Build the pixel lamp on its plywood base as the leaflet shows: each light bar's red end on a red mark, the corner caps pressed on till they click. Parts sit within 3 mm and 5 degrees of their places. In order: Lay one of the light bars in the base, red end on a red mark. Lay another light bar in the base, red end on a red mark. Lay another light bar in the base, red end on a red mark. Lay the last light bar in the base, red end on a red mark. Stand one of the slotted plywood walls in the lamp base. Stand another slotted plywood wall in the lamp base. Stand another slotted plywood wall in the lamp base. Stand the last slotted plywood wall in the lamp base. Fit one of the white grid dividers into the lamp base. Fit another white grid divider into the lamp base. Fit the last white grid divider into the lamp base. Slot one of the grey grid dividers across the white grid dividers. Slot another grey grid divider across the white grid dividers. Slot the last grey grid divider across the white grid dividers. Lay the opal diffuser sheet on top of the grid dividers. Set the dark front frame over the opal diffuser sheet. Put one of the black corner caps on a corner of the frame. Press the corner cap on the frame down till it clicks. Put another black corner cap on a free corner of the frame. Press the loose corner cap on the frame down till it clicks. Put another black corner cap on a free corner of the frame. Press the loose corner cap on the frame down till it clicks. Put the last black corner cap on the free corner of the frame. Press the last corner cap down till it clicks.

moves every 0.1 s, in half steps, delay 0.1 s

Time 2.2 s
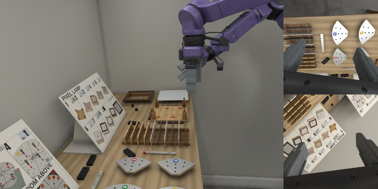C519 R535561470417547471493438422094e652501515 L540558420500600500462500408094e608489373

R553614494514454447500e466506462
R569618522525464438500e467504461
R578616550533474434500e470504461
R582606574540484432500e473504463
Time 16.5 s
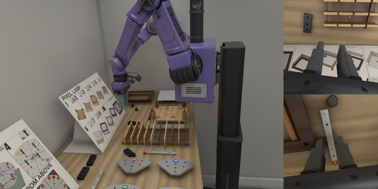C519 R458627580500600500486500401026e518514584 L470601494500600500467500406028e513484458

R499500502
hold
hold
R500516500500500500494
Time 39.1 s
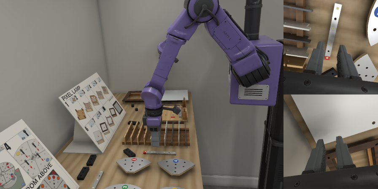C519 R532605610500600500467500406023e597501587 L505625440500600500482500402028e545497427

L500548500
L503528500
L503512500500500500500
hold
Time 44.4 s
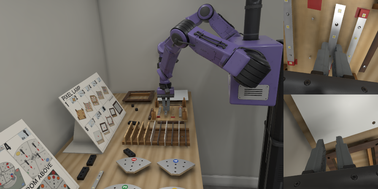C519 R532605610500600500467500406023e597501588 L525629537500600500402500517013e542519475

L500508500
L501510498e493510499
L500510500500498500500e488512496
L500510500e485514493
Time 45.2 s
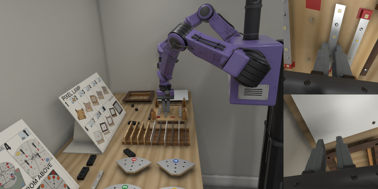C519 R532605610500600500467500406023e596501588 L525631537500600500401500516013e540522474

hold
L500500500500500500510
hold
hold
hold
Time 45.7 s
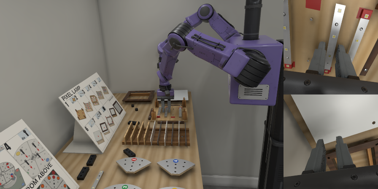C519 R532605610500600500467500406023e596501588 L525632537500600500401500516023e539522474

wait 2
L500480500
L498456499
L498418496
L496396489500500500505
L479398462
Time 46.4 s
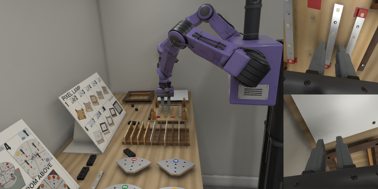C519 R532605610500600500467500406023e596501588 L525626536500600500401500516023e540519473

L460420429
L442454397
L433478382e474474399
L430494374
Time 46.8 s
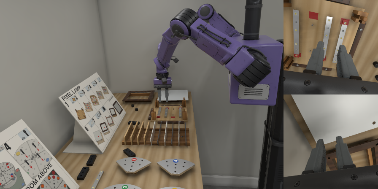C519 R532605610500600500467500406023e596501588 L520611528499600500401499516028e540509461

L430500374
L429500371
L430500374
L430500374
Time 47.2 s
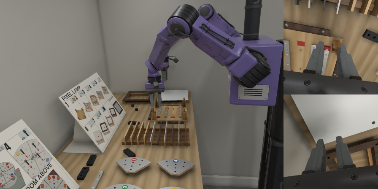C519 R532605610500600500467500406023e597501588 L509611507500600500401500516028e536506445

L428500373e489510402
L428500373
L429500371
L430500374
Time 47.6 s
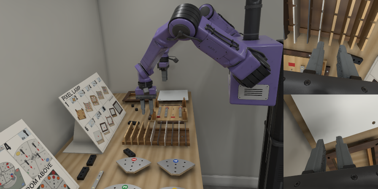C519 R532605610500600500467500406023e597501588 L497611486500600500401500516028e534507428

L430500374
L430500374
L428500373e505532424
L430500374
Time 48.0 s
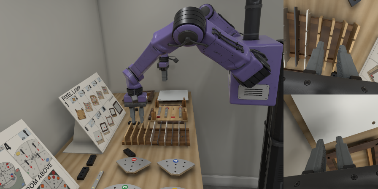C519 R532605610500600500467500406023e597501588 L485611465500600500401500516028e535511414

L430500374
L430500374
L430500374
L430500374
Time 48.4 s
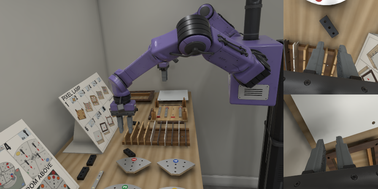C519 R532605610500600500467500406023e597501588 L474611444500600500401500516028e536516404

L428500375500502500500e494544469
L428500373e489550476
L428500373
L428504375
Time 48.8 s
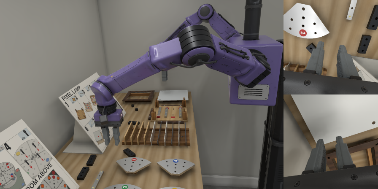C519 R532605610500600500467500406023e597501588 L462611424501600500401501517028e535523398

L433512382
L447536406
L462562433
L479582465
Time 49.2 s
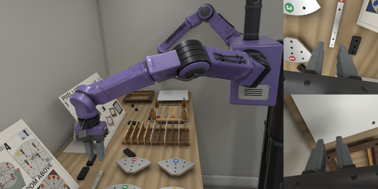C519 R532605610500600500467500406023e597501588 L452612406501600500402501517028e531533399

L487586487
L496562499
L499534504
hold
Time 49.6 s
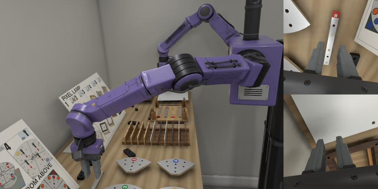C519 R532605610500600500467500406023e597501588 L449626399501600500402501517028e527542402

hold
L500500500
hold
hold
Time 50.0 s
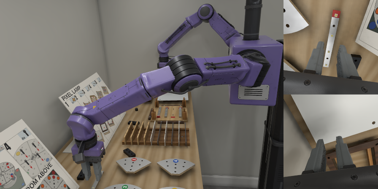C519 R532605610500600500467500406023e597501587 L449627399500600500402500517028e527542402

L502516501500498500500
L502532501
L503544503
L502542501
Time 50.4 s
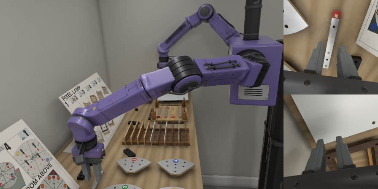C519 R532605610500600500467500406023e597501587 L449629399500600500401500517028e527543402

L500530500
hold
L500504500
hold
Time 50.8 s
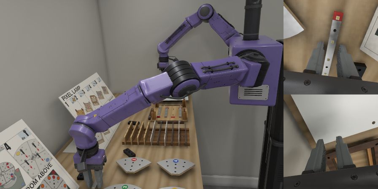C519 R532605610500600500467500406023e597501588 L449634399500600500401500516028e526546404

L500500500500500500472
L500500500
hold
hold
